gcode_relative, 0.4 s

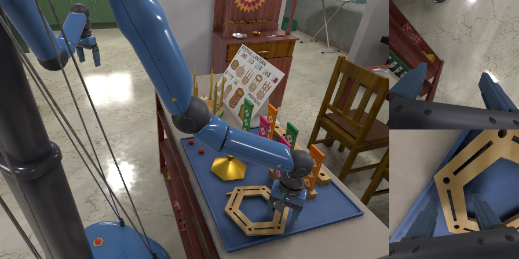R 233 -628 833, 0 0 -100, -7 100 0, 64. L 482 418 1044, 0 0 -100, 0 100 0, 94. Base. Camera -376 -631 1535, 72 38 -57, 49 -87 3

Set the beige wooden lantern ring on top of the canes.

T1 G91 G1 X-0.8 Y-0.3 Z-3.1 A0.1 B0.0 C-0.2 S25.6
